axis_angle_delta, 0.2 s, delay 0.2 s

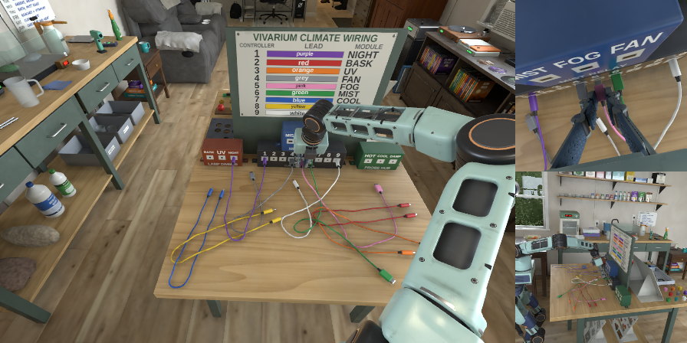R 674 5 65, 39 1 -92, 1 -100 -1, 17. Base. Camera 2 138 668, 72 3 -70, 4 -100 0

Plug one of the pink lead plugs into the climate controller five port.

position: 0.9 0.0 -0.1; rotation: -0.68 -0.74 0.00 0.7; gripper: 0.0
